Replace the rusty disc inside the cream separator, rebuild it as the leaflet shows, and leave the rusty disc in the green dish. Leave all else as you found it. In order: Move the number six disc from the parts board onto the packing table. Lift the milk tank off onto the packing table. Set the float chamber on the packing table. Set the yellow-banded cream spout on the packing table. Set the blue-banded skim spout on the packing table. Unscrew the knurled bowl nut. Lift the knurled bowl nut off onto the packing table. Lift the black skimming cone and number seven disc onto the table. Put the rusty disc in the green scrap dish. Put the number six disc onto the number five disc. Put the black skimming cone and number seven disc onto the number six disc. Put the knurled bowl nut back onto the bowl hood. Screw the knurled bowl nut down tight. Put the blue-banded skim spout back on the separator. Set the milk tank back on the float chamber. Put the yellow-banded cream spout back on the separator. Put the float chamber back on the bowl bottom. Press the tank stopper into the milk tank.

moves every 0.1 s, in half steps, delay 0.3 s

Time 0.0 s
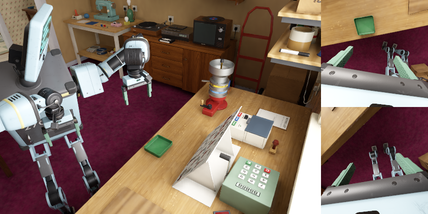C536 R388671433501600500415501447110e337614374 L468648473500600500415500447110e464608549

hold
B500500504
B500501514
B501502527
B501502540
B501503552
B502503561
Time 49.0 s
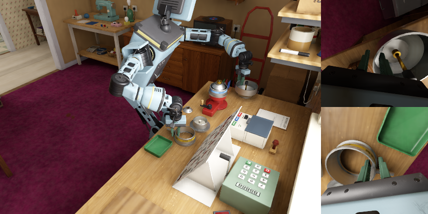C536 R514723492500600501400500502023e441643500 L641716623500600500536500407026e600647687

R542430549500454500500e530476491
R556438563500448500500e550466489 Le500496500
R562446573500444500500
R565452576500444500500
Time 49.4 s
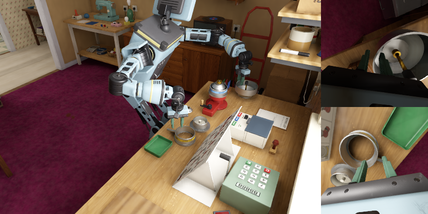C536 R517708496501600500401501484041e440641501 L641716623500600500536500407026e600647687

R567454577500444500500
R568460579502444501500
R568464579502444501500e591464506
R568466579500446500500e590460513
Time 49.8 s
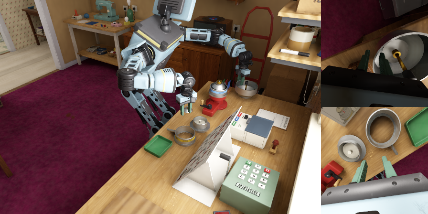C536 R531696512501600500416500445041e452634499 L641716623500600500536500407026e600647687

R570468580501446498500e592462520
R571470583501444498500e594472525
R572472581500444500500e594480530
R572474581500444500500e596478539
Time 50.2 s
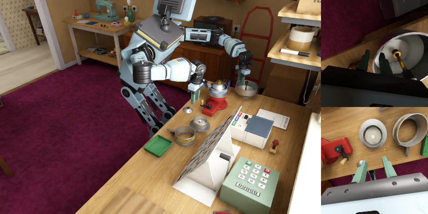C536 R546689530500600500446500416041e472626500 L641716623500600500536500407026e600646687

R571478583500444500500e592482544
R571480583501444498500e588488549
R571482583503446499500e586492554
R573486584500446500500e583498560
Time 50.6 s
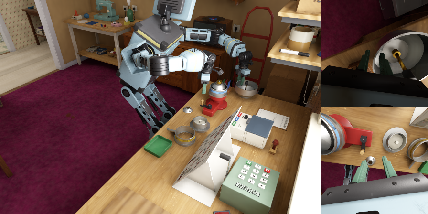C536 R561683548500600500486500401041e493621507 L641716623500600500536500407026e600646687

R573490584500444500500e584500569
R573494584501444498500e579504573
R573500584501444498500e573510577
R571510583501444498500e571518583
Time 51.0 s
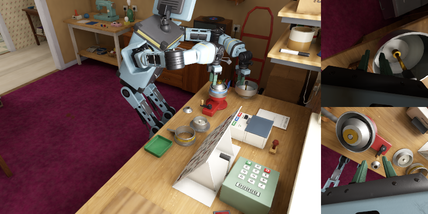C536 R577679567500600500528500404041e512619519 L641716623500600500536500407026e600646687

R567524577500446500500e563528581
R560536567501450498500e553530575
R539544545501460498500e533530549
R520542519499474497500
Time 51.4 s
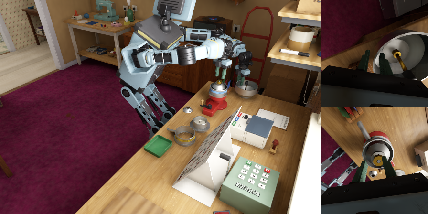C536 R592680586499600500565501424041e529621536 L641716623500600500536500407026e600647687

R507526503499486497500
hold
hold
hold
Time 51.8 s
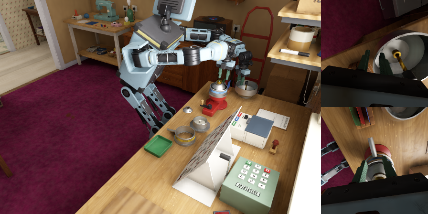C536 R599689594500600500582500443041e537627548 L641716623500600500536500407026e600647687

R500520500
R497540501
R497548501
R500544500500498500500
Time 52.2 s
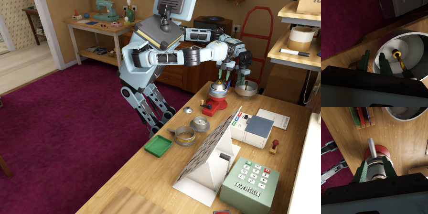C536 R599689594501600500583500444041e537628548 L641716623500600500536500407026e600646687

R500540500
R500534500
R500524500
R500516500
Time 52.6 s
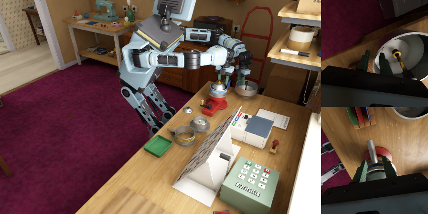C536 R599699594500600500583500445041e538633548 L641716623500600500536500407026e600646687

R500508500
hold
hold
R500500500500500500468
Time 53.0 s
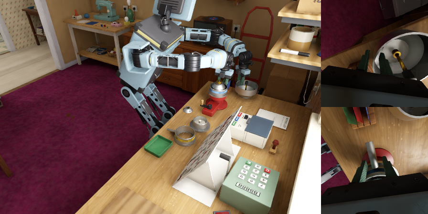C536 R599704594500600500583500445041e538636548 L641716623500600500536500407026e600646687

hold
hold
hold
hold
hold
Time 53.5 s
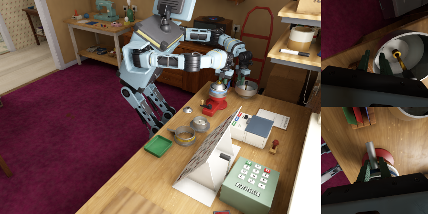C536 R599704594500600500584500445019e538637548 L641716623500600500536500407026e600646687

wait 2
R500476500e496480498
R500448500e494466498
R501422498e494456499
R500412500e496456505
R500408500e494452508
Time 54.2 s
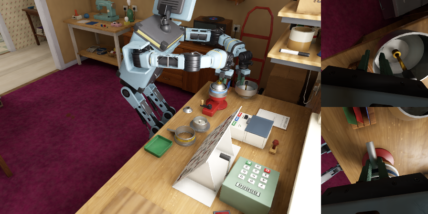C536 R599703594500600500584500445018e538635548 L641716623500600500536500407026e600646687

R496414498
R481432489
R460448476
R436466457
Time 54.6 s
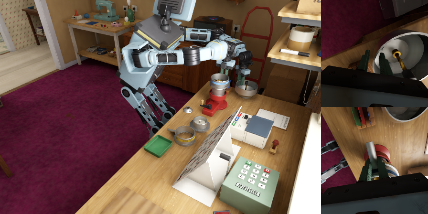C536 R599684594501600500583500445018e536626548 L641716623500600500536500407026e600646687

R418478443e442480418
R411490433e432486414
R411496429e426492418
R413502428e422500423
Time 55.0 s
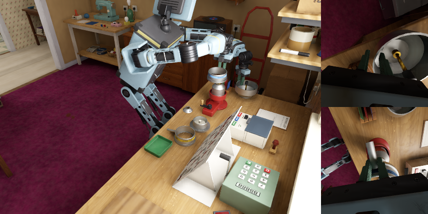C536 R591673589501600500583499445018e530619540 L641716623500600500536500407026e600647687

R416506427e418506428
R418508423e414512432
R421512420e411512440
R424514419e407514447
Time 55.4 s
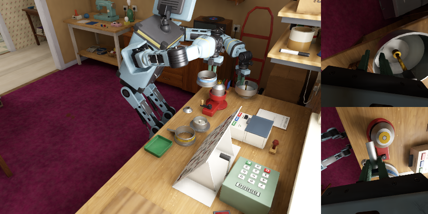C536 R572672574501600500583499445018e514618521 L641716623500600500536500407026e600647687

R424514417501500503500e403524452
R427518416e400526459
R430518414
R432518414
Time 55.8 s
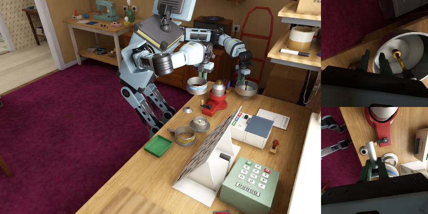C536 R555674557501600500584499445018e494620508 L641716623500600500536500407026e600646687

R435520413
R438522412
R441524409
R443526410
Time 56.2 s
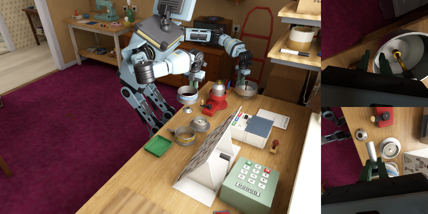C536 R540678538501600501584500445018e472627500 L641716623500600500536500407026e600647687

R444526408
R446526407
R449528406
R453530406
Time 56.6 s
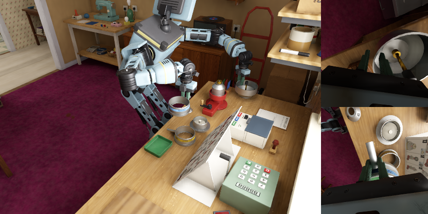C536 R527684518501600501584500445018e452635499 L641716623500600500536500407026e600647687

R456532405
R458534406
R460536405
R465538404
